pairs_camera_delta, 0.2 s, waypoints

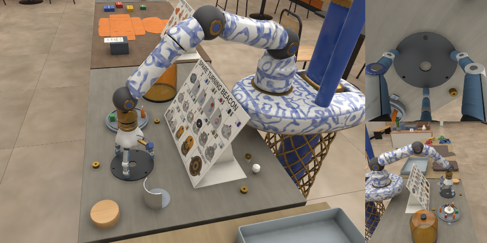R -176 135 968, -3 80 60, -92 21 -33, 122, tips 0 -71 149, 56 32 149, -62 36 150. Base. Camera 722, 4 -80 -60

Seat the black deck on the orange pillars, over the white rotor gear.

position x=+0 y=+0 z=+0 grip=+5 thumb thumb_x=+0 thumb_y=+1 thumb_z=-2 index index_x=+3 index_y=+2 index_z=-2 middle middle_x=-4 middle_y=+3 middle_z=-4 | base forward=+0 left=+0 turn_left=+0.0
